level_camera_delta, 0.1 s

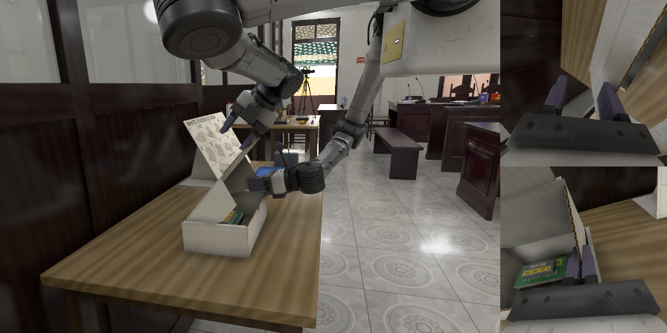R 1 284 871, -95 17 27, 29 5 96, 2. L -38 117 732, -63 77 14, 75 64 -17, 50. Base. Camera 1172, -1 26 97, 100 3 0

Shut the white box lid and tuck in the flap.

R500500500500500500501 L515519494501500502520
